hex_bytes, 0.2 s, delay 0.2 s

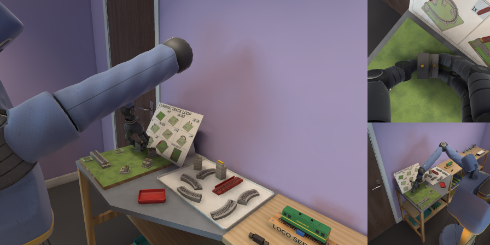R -255 511 1210, 11 91 40, 97 0 -26, 32, tips 0 -29 176, 15 25 178, -15 26 178. Camera 566, 1 29 96, 100 -2 0

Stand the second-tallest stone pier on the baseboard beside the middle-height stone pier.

80380B68C7EB8047F7AE28007F780D800816800800816800
